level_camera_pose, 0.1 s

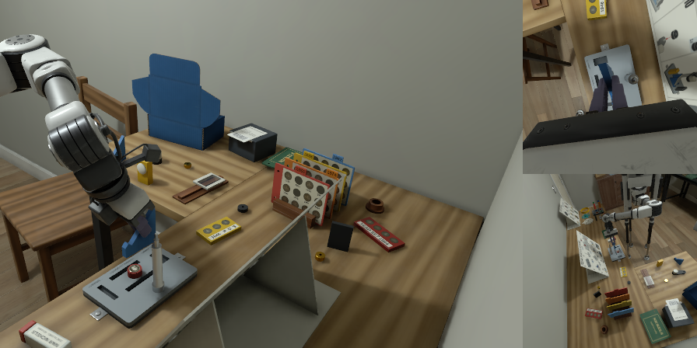R -180 464 617, 25 90 36, 81 1 -59, 9. Base. Camera 606, 4 48 88, 100 -9 0
R455616404525590536581501441009 B500500500

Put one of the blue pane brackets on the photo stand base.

R455617403525590536582500443000
